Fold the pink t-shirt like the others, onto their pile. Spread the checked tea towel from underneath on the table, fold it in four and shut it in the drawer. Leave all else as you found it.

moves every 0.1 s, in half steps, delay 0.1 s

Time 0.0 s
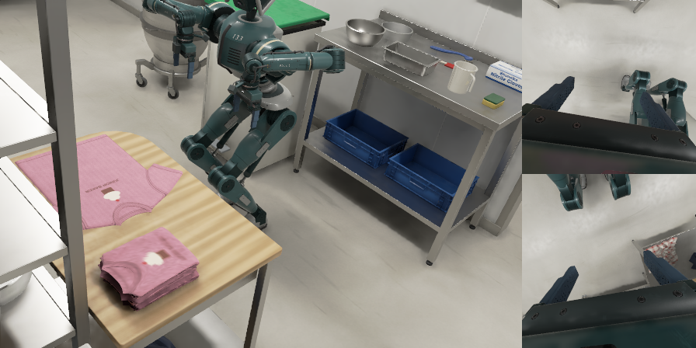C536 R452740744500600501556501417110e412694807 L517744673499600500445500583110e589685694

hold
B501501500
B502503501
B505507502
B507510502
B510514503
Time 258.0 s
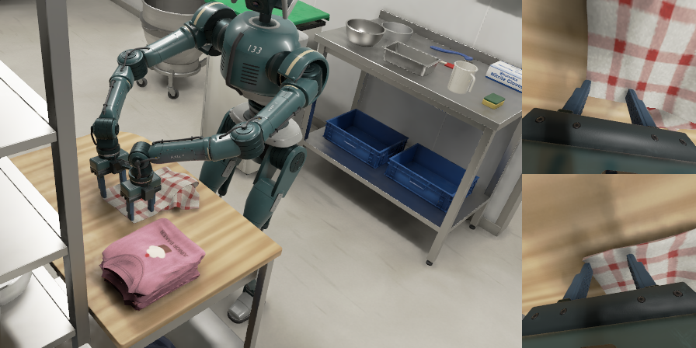C536 R420773580512599488572500569059e419698659 L444772558500600500572500569059e516695559

R500508500
L500508500
hold
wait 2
R500506500502500499503
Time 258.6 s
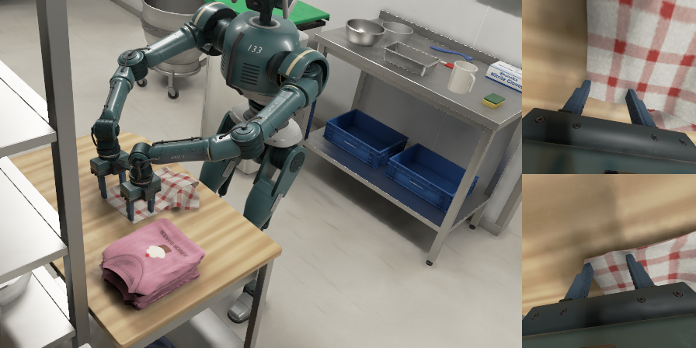C536 R420773580512598487572500569056e419699660 L444772558500600500572500569059e516695559

hold
hold
R500504500500500500493 L500506500500500500494
hold
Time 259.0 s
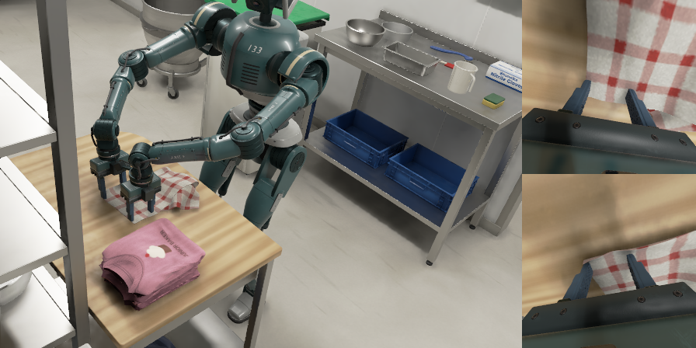C536 R420773580512599488572500569056e419699659 L444772558500600500572500569055e516695559

L502508499
R498506501
R498506501500500500494 L502508499500500500494
hold
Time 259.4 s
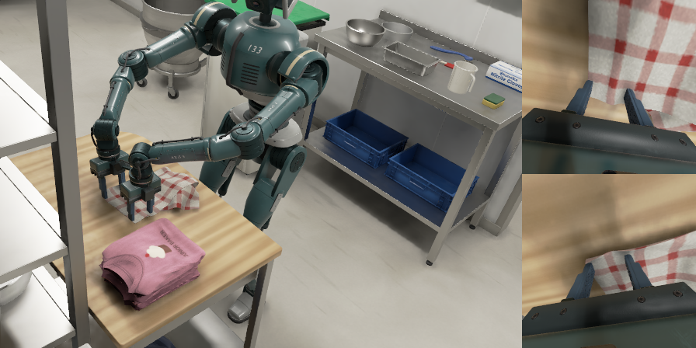C536 R420773580512598487572500569046e419699659 L444772558500600500572501569048e516695559

hold
hold
R500506500500500500494 L502508499501500497493
hold
L503508501500500500500
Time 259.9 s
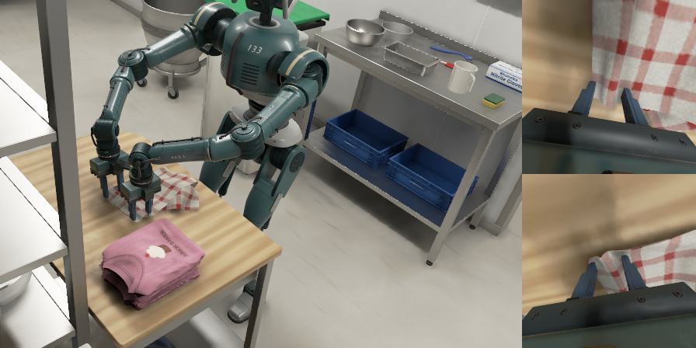C536 R420773580512598487572501569040e419699659 L444772558500600500572500569041e516695559

hold
hold
hold
R501506502502500499494 L500508500501500497494
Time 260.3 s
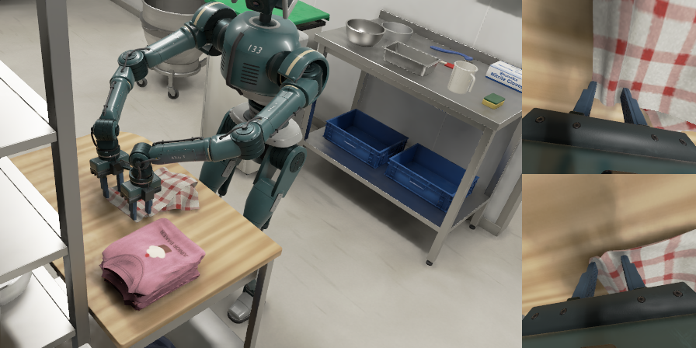C536 R420773580512598487572501569040e419699659 L444772558499600500572501569041e516695559

hold
L502508499500500500500
hold
R500506500500500500494 L503508501500500500494
